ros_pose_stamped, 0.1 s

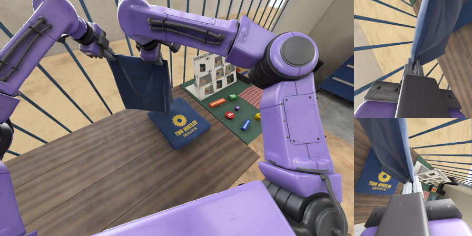R 611 -76 395, 55 -26 -79, 72 -33 61, 7. L 700 113 397, 55 -26 -79, -71 34 -61, 8. Base. Head -15 52. Camera 123 -19 638, 59 -16 -79, -26 -97 0
right_pose: {position: {x: 0.6112, y: -0.0759, z: 0.3953}, orientation: {x: 0.798, y: 0.508, z: 0.172, w: 0.274}}
right_gripper: {position: 0.0068}
left_pose: {position: {x: 0.6996, y: 0.1130, z: 0.3970}, orientation: {x: -0.505, y: 0.800, z: -0.273, w: 0.174}}
left_gripper: {position: 0.0081}
base: {forward: 0.0000, left: 0.0000, turn_left: 0.000}
head: {pan: -0.264, tilt: 0.907}

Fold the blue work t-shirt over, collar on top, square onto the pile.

right_pose: {position: {x: 0.6109, y: -0.0760, z: 0.3956}, orientation: {x: 0.799, y: 0.507, z: 0.172, w: 0.274}}
right_gripper: {position: 0.0061}
left_pose: {position: {x: 0.6993, y: 0.1130, z: 0.3974}, orientation: {x: -0.505, y: 0.800, z: -0.273, w: 0.174}}
left_gripper: {position: 0.0082}
base: {forward: -0.0002, left: 0.0000, turn_left: 0.000}
head: {pan: -0.265, tilt: 0.907}
